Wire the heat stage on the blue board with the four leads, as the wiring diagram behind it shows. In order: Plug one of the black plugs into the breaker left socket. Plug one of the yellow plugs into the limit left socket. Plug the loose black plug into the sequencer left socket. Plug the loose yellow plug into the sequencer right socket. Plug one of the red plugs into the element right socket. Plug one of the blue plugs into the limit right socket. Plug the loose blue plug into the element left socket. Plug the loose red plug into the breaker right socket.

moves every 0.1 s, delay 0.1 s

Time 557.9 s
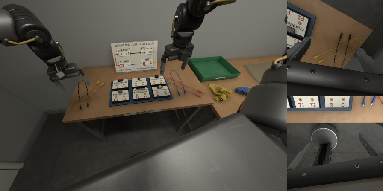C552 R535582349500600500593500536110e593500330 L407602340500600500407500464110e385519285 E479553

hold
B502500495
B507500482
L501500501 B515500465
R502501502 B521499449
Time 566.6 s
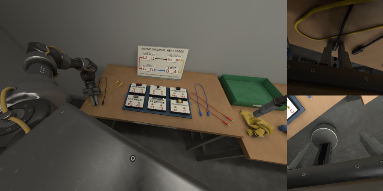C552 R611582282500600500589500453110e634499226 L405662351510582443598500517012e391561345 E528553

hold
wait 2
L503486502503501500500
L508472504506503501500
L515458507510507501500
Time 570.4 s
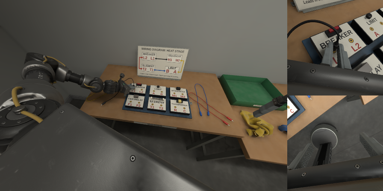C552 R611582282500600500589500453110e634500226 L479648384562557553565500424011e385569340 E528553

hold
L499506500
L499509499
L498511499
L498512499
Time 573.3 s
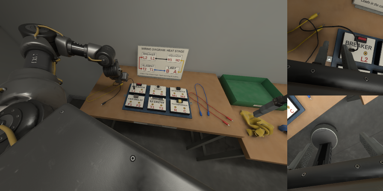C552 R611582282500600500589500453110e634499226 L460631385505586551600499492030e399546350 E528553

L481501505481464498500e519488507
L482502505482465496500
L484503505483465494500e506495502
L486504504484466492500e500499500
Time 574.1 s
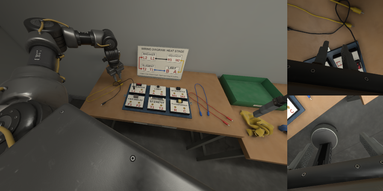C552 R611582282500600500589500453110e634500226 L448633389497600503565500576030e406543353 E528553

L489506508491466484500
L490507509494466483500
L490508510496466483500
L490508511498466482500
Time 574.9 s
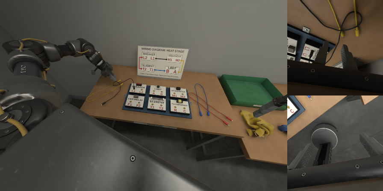C552 R611582282500600500589500453110e634499225 L440639397542590510478500598030e384556340 E528553

L488518515508467483500
L488520514509469485500
L489521513509472487500
L491520510508477491500
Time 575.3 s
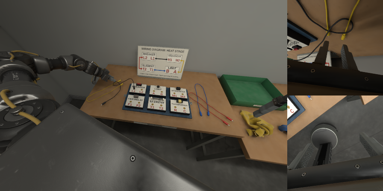C552 R611582282500600500589500453110e634500226 L435647403549578538439500579030e374561330 E528553

L493518507507483493500e498506497
L497511504505491496500
hold
L501500500501499500500
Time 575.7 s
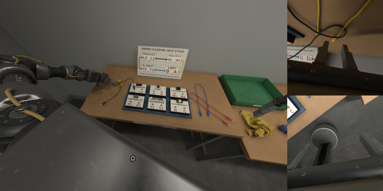C552 R611582282500600500589500453110e634499225 L433652406547571553425500566030e372564328 E528553

L500500499
L500500499
L500500499500500500497
L504502503500502500500
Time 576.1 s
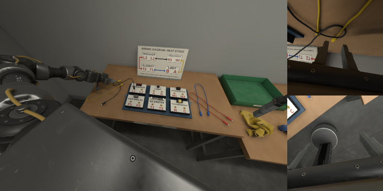C552 R611582282500600500589500453110e634499226 L433652406546571554424500565030e372564328 E528553

L508505509500505500493
L514509515500508500500
L517513519500509500500
L517514519500509500500
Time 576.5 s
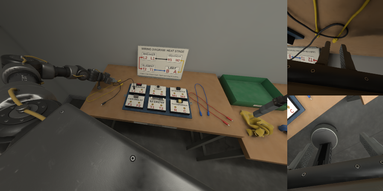C552 R611582282500600500589500453110e634499226 L436655410550571550429500570023e375566331 E528553

L515514517500508500500
L511513512500505501500
L506513506500502501497
L503509502500501500500
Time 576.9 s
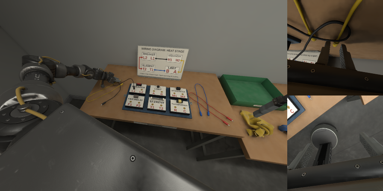C552 R611582282500600500589500453110e634499225 L441660415554571545436500577023e383570338 E528553

hold
L500501500
L499500500500500500479
hold
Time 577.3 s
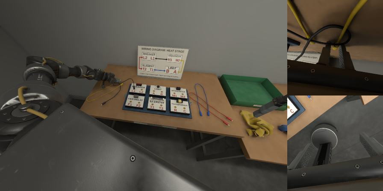C552 R611582282500600500589500453110e634499226 L442662416555571545436500577014e385572339 E528553

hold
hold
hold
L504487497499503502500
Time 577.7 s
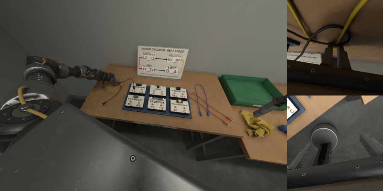C552 R611582282500600500589500453110e634499226 L442662416555571545437500577011e385572339 E528553

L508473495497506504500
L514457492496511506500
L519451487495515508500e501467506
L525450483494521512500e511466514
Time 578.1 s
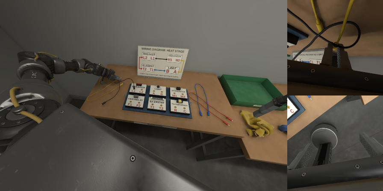C552 R611582282500600500589500453110e635499225 L445654414555574539442500582012e384567339 E528553

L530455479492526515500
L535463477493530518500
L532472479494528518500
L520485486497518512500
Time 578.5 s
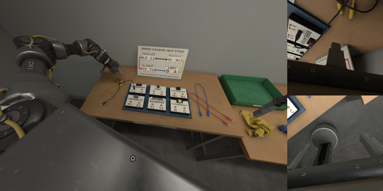C552 R611582282500600500589500453110e634499226 L455636407549586516470499595000e391554345 E528553

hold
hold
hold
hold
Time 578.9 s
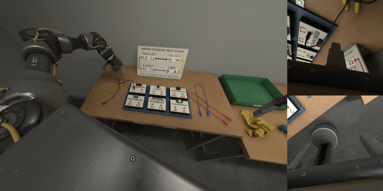C552 R611582282500600500589500453110e634499226 L460633403541591507486499599000e397550350 E528553

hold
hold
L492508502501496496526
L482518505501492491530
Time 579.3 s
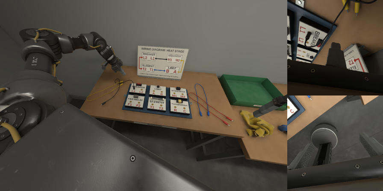C552 R611582282500600500589500453110e634499225 L460633403541591506486500599000e397550349 E528553

L471529508502488486500
L468533510504486483500
L468533510505485484500
L471529509505486486500
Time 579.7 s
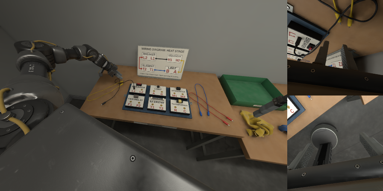C552 R611582282500600500589500453110e635499225 L450644407555581517470500595030e389558343 E528553

L477522508505489488500
L482517506504491491500
L489510503503495495500
L495504501
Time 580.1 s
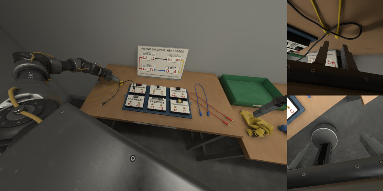C552 R611582282500600500589500453110e634500226 L441652410563572530457500590030e381566337 E528553

L499500501501499499500
L500500500
hold
hold
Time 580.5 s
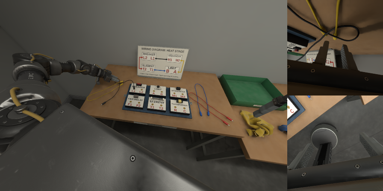C552 R611582282500600500589500453110e634499226 L440653410563571531456500590030e381567336 E528553

L503501501499499502497
L507501503497498505494
L512501505496497508500
L515502507496496509493
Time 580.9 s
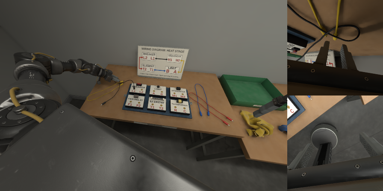C552 R611582282500600500589500453110e635499226 L442653410561573531455500589028e382566337 E528553

L516504507495495510500
L514506507495495509500
L510510505496497507500
L506514502497498505500e516501511
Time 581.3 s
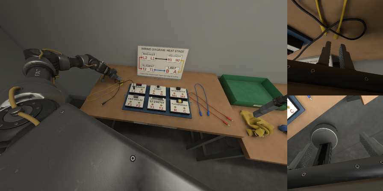C552 R611582282500600500589500453110e634499226 L448655413549582529449500586021e388566343 E528553

L502516500
L498515498
L496512497
L496509497
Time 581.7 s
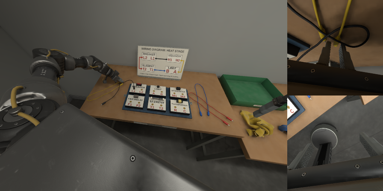C552 R611582282500600500589500453110e634499226 L448661413546584528448500585021e393567346 E528553

hold
L499502499
hold
L500500500500500500479
